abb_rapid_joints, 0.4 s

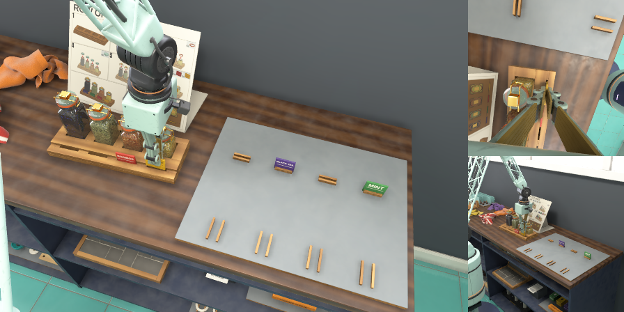R joints 4 22 131 11 28 -107, 562 -11 900, -1 9 -100, -100 -5 1, 3. Torso joints 22. Base. Camera 50 -351 1656, 60 15 -78, 29 -96 4
MoveAbsJ [4.5,22.0,131.2,10.9,28.3,-107.2], vmax, fine, tool0;
g_MoveTo 3.3;
Set_torso [22.1];
Set_base [0.0,0.0,0.0];

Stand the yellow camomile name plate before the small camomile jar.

MoveAbsJ [4.6,22.5,131.4,10.9,27.2,-107.3], vmax, fine, tool0;
g_MoveTo 0.0;
